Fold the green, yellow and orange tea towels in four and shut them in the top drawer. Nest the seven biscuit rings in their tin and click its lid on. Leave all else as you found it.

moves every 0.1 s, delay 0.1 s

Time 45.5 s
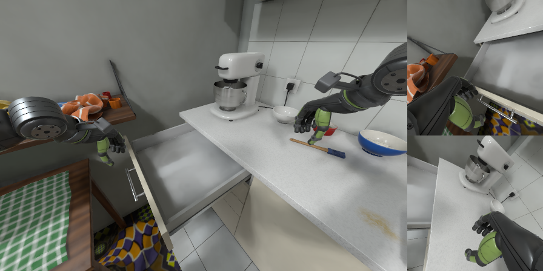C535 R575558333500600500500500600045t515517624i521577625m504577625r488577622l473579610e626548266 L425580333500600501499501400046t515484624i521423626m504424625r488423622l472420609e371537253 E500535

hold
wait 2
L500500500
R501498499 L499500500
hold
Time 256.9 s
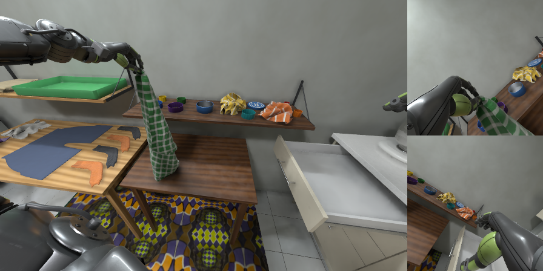C535 R586530297498590543518458589090t515494624i521599625m504599625r487600622l472598606e627544213 L436524389521578559467562429000t521445620i520431625m504457622r487446621l472444609e401502271 E530535

hold
hold
hold
hold
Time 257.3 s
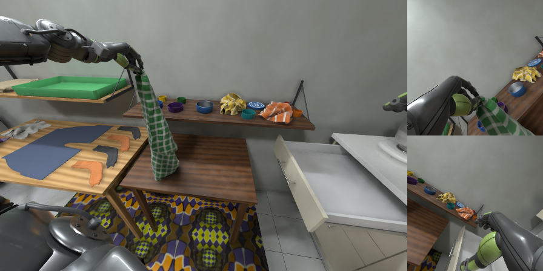C535 R586530297498590543518458589090t515494624i521599625m504599625r487600622l472598606e627544213 L436524389521578559467562429000t521445620i520431625m504457622r487446621l472444609e401502271 E530535

hold
hold
hold
hold
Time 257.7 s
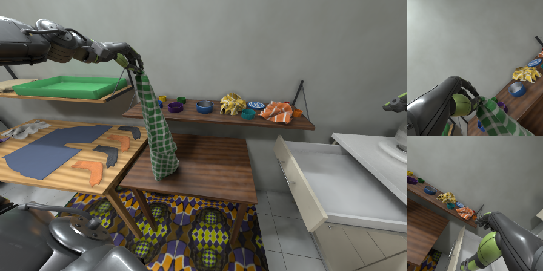C535 R586530297498590543518458589090t515494624i521599625m504599625r487600622l472598606e627544213 L436524389521578559467562429000t521445620i520431625m504457622r487446621l472444609e401502271 E530535

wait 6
L502499498
L504499497 B500502501
L508498496501501500500 B501505502
L510498495 B501508504
L511499496500501500500 B501510505
